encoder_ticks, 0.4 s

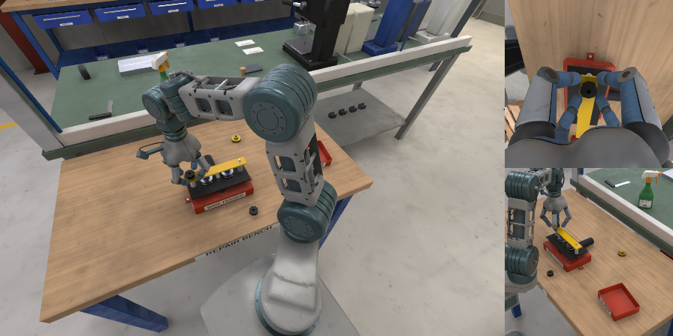R joints 44 -76 13 100 0 67 76, 492 84 137, 0 0 -100, 73 -68 0, 44, tips 0 -31 157, 32 0 158, 0 31 157, -32 0 158. Torso joints 559. Base. Camera 8 126 687, 56 -31 -76, -48 -88 0
2548,1179,2195,3190,2045,2809,2910,44,0,-31,157,32,0,158,0,31,157,-32,0,158,559,0,0,2048

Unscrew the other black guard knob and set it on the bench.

2667,1056,2264,3093,2041,2837,3497,35,0,-27,158,26,0,158,0,26,157,-27,0,158,559,0,0,2048
